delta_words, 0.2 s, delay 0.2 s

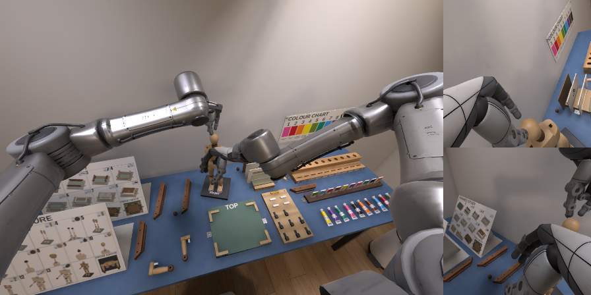R -46 469 369, -42 87 -27, -55 0 84, 42, tips 14 21 134, 26 79 135, 7 80 135, -11 44 71. L -33 391 538, 1 100 0, -36 0 -93, 10, tips 15 -32 134, 17 -68 135, 7 -47 80, -11 -43 71. Base. Head -13 42. Camera 803, 0 67 74, 100 0 0

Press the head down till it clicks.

R right 0 close 1t500501499i501500500m500500500r499500499 L down 6 tipaway 0 close 8t501495500i501508500m500500499r500500500 B500500500 E500500
